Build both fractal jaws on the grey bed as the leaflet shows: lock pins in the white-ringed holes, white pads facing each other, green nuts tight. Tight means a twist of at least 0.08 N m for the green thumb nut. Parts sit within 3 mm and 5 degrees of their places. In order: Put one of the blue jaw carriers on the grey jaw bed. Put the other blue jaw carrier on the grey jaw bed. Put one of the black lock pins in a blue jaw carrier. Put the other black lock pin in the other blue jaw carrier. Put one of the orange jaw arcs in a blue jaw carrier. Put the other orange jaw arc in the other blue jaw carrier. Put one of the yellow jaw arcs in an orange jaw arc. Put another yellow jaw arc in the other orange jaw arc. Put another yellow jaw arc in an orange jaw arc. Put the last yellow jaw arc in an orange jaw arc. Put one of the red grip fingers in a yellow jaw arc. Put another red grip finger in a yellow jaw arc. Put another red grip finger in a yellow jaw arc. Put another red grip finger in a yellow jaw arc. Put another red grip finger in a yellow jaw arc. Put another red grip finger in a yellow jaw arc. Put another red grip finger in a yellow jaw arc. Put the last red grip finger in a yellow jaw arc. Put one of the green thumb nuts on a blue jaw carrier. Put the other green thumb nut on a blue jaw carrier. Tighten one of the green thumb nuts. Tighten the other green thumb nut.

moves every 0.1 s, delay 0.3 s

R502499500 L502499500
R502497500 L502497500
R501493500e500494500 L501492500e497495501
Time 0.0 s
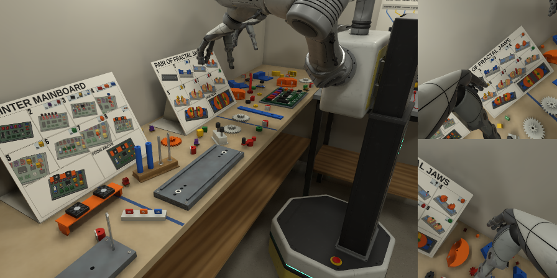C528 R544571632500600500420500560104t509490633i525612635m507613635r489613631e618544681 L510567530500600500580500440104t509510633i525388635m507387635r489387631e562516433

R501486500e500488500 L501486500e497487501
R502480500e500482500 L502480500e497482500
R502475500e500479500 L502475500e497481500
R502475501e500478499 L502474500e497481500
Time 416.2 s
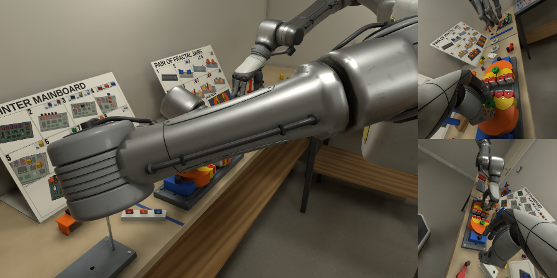C528 R533590488500600500421500438034t514525634i525576635m507576635r489544571e627506536 L490615439500600500502500400017t516465634i525432635m507433635r489456565e471552328

L501499499500536499500t500489497i499507498m500507498r500499498
L501499499499537499500t500487497
L500499499499536500500t500485496i499508498m500508497r500498499e495470530
L501499498500537500500t500486496
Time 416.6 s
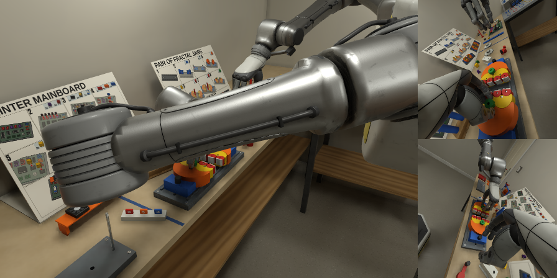C528 R533589488500600500421500438034t514525634i525576635m507576635r489544571e627506536 L490615439499600500482500402017t516466633i525432635m507433635r489455562e469545330

L502499498500538500500t500486496
L502499499500538499500t500486496
L502499499499539499500t500486495
L502500498499541500500t500485495
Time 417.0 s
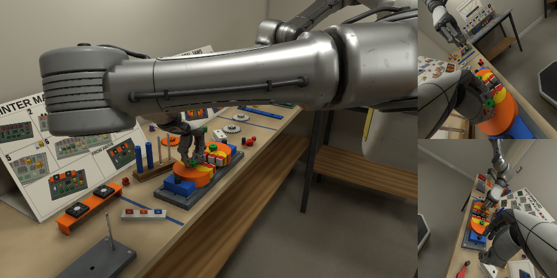C528 R533589489500600500421500438034t514525634i525576635m507576635r489544571e627505536 L490615439499600500435499424016t516465634i526433635m507433635r489453560e466532340

L502500498499547500500t500485495e506507546
L501500499499552500500t500485495
L501500499499555501500t500485495i499506498
L501500498499556501500t500484495e515501551
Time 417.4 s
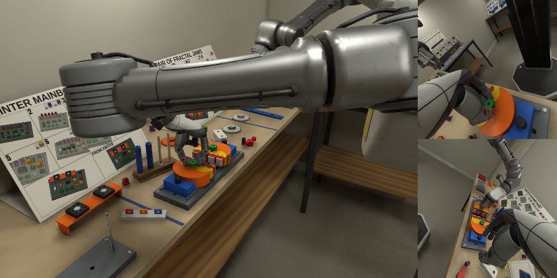C528 R533590489500600500421500438034t514525634i525576635m507576635r489544571e627505536 L490615439500600501404500471016t516466634i526433635m507433635r489453560e467537352

L501500498499557501500t500484496
L501500498499555501500t500484495e515498540
L501500498499536502500t500484495
R500499498 L500500499499515502500t500484495m500506498
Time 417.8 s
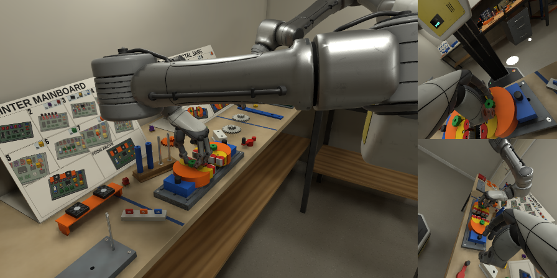C528 R533590489500600500421500438034t514525634i525576635m507576635r489544571e627506536 L490615439501600501411500546016t516466634i526434635m507434635r489453560e471539371

Lt500484495
L500500498t500484495
Lt500487496i499505498m500505498
Lt500495499i500502500m500502500
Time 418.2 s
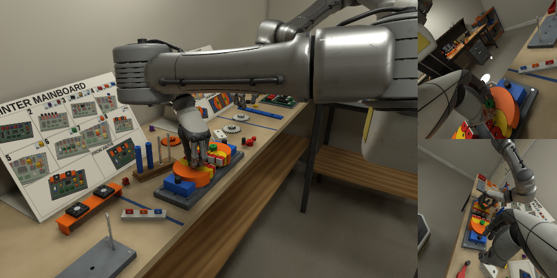C528 R533590489500600500421500438034t514525634i525576635m507576635r489544571e627505536 L490615439501600500447500585016t516466634i526434635m507434635r489453560e475538381

Lt500501500i500499500m500499500
hold
Li500499500
Lt500500499i500499500m500499500
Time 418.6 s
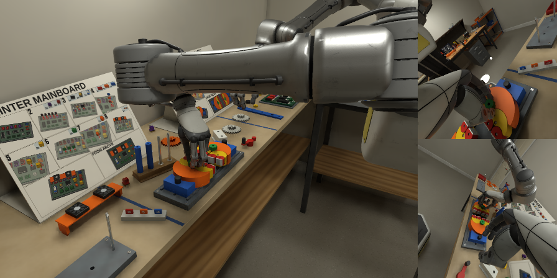C528 R533590489500600500421500438034t514525634i525576635m507576635r489544571e627506536 L490615439500600500448501585017t516467634i526434635m507434635r489453560e475538382

Lt500501500i500497500m500497500
Lt499506500i500493500m500493500r500501503
Lt499507500i500493500m500493500r500501505
Lt499504500r500501506
Lr500501506
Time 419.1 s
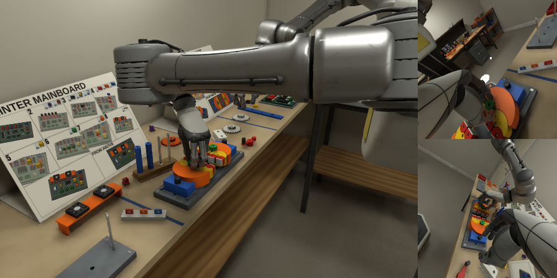C528 R533590489500600500421500438034t514525634i525576635m507576635r489544571e627506536 L490615439500600499447500585021t515469634i526432635m507432635r489453560e475538382

Lt500499500r500502505
Lr500502504
L500498499
L500497498501498500500
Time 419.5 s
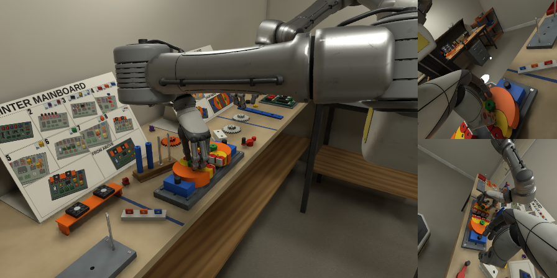C528 R533590489500600500421500438034t514525634i525576635m507576635r489544571e627506536 L490615439500600499447500585034t514475634i526425635m507425635r489454567e475538381

L501496498501480500500r500500501
L501496498500459500500e491500478
L499496498500448500500e489502470
L499497498500446499500e488502462
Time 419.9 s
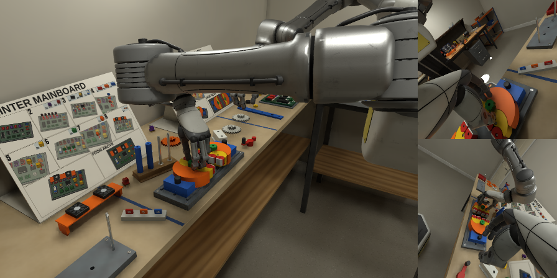C528 R533590489500600500421500438034t514525634i525576635m507576635r489544571e627506536 L490615439500600500446500584034t514475634i526425635m507425635r489456571e475537381

L500498498501445499500
L500499498501445499500e489500452
L500499499501445500500
L500499499501446500500e493488452
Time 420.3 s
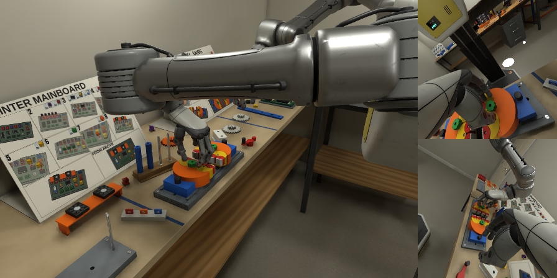C528 R533589489500600500421500438034t514525634i525576635m507576635r489544571e627505536 L490614439499600499406499534034t514475634i526425635m507425635r489456571e471537369

L500499498502449500500
L500498498502452500500
L501498499502455500500
L503499499502459499500e502512470
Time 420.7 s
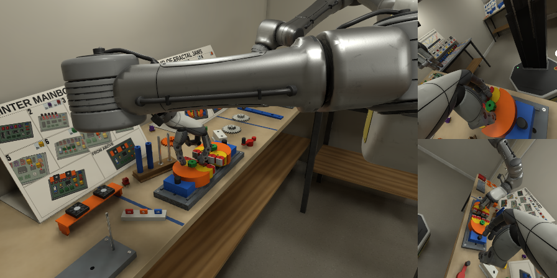C528 R533590489500600500421500438034t514525634i525576635m507576635r489544571e627506536 L490614439499600498410498457034t514475634i526425635m507425635r489456571e467535350

L504499499502461499500e507547466
L502500498502457500500e513566469
L500500498502450501500
L500499499502447501500
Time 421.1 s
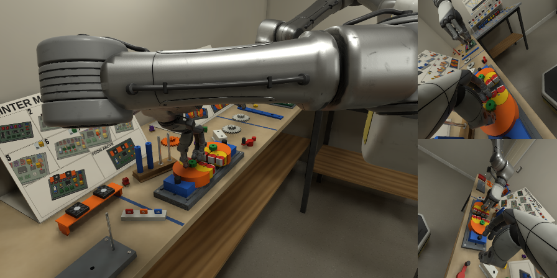C528 R533590489500600500421500438034t514525634i525576635m507576635r489544571e627506536 L490614439499600498454498411034t514475634i526425635m507425635r489456571e466531337

L501499500501446501500i500501500m500501500
L501501501500445501500t501496500i500504500m500504500e515547527
L501502501500447502500i500504500m500505500
L501502500500465502500i500505500m500505500
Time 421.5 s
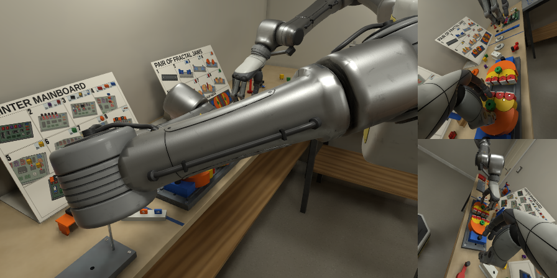C528 R533590488500600500421500438034t514525634i525576635m507576635r489544571e627505536 L490614439501600499520499402034t514474634i526425635m507425635r489456571e472557328

L501501499500485502500t500497500i500505500m500505500
Lt500497500i500505500m500505500
L500500499500502501500t500497500i500505500m500505500
L501500499500517500500t500497500i499500500m500499500
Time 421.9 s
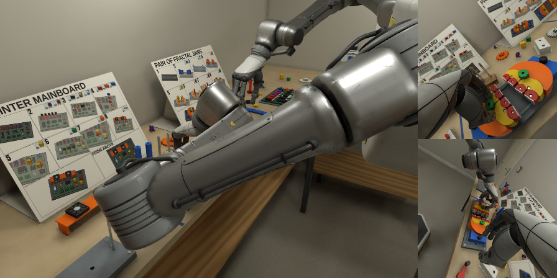C528 R533590489500600500421500438034t514525634i525576635m507576635r489544571e627506536 L490615439501600500577499436025t515471634i526429635m507430635r489456571e478573339

L501500499500534500500t501497501m500499500e489474475
L501500498500541500500t500496499i499505499m500504499r500500499
L500499498501541500500t500491497i499509498m499509497r500500497
L501499498501540499500t501485495i499511497m499511496
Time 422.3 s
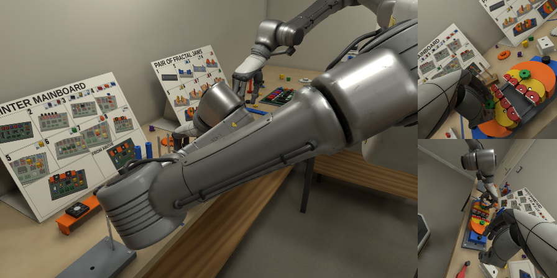C528 R533590489500600500421500438034t514525634i525576635m507576635r489544571e627506536 L490615439500600500573500432019t516468634i526432636m507433636r489456571e478572338

L501499498501539499500t501485495r500500497
L501498499500538499500t501485495i498509497m500510496r500500497
L501499499500537499500t501485495r500500497e486450512
L501499498500537499500t500485495r500500497
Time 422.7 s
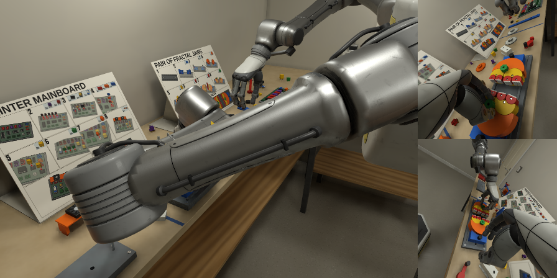C528 R533590488500600500421500438034t514525634i525576635m507576635r489544571e627506536 L490616439499600499523499403016t516466634i526434636m506434635r489456569e473559329

L501499498500537499500t500485496m500509497r500499497
L500498498500537499500t500485496r500499497e495470529
L501498499500537499500t500485496r500499497
L501499499500538499500t500485495m500509496
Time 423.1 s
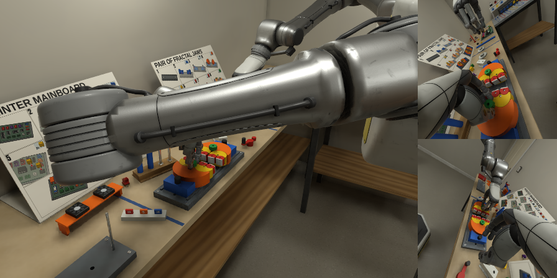C528 R533590488500600500421500438034t514525634i525576635m507576635r489544571e627506536 L490616439499600499470499405016t516466633i525434635m506435635r489456565e468540332

L501499499500538499500t500485495r500499498
L501499498500539500500t500485495
L502499498499542500500t500485495r500499499e504510539
L501499499499547500500t499485495
